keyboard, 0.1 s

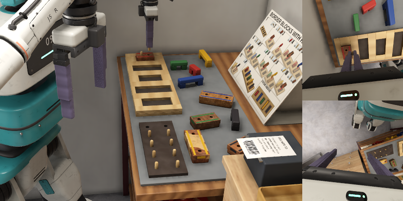R -132 437 769, 0 100 0, 36 0 93, 128. L 5 658 1602, 0 100 -1, 13 -1 -99, 9. Base. Camera 1591, 1 50 87, 100 -2 0

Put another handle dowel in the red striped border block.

L> a1 f4 w8 x9
